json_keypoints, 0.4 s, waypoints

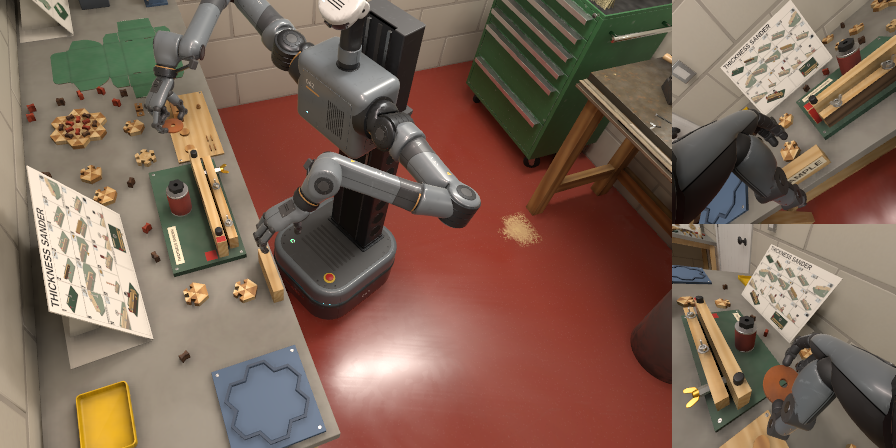R 494 -253 160, -9 30 -95, 98 22 -3, 32, tips 16 14 110, 27 79 110, 6 44 65, -13 42 57. L 496 249 160, 0 0 -100, -94 35 0, 76, tips 16 0 124, 28 -92 125, 6 -93 125, -17 -93 121. Base. Camera 965 861 1230, -45 -41 -80, -74 67 8
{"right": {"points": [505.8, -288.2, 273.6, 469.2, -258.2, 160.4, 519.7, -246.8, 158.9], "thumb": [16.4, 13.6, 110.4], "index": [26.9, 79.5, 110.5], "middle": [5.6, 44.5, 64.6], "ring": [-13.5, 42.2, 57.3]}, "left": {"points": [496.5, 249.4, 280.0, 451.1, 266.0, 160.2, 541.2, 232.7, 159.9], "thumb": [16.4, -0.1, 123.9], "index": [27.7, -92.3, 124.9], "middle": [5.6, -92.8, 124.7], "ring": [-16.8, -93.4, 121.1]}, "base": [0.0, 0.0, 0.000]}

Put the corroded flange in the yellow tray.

{"right": {"points": [506.3, -286.2, 274.5, 476.8, -254.9, 160.9, 513.1, -246.7, 159.8], "thumb": [21.4, 41.6, 101.3], "index": [24.9, 52.6, 98.5], "middle": [5.6, 45.2, 63.9], "ring": [-13.5, 42.3, 58.0]}, "left": {"points": [495.5, 251.1, 279.6, 450.2, 267.5, 159.7, 540.2, 234.2, 159.5], "thumb": [16.5, -0.2, 123.9], "index": [28.1, -93.0, 124.9], "ring": [-16.5, -93.5, 120.9]}, "base": [0.0, 0.0, 0.210]}
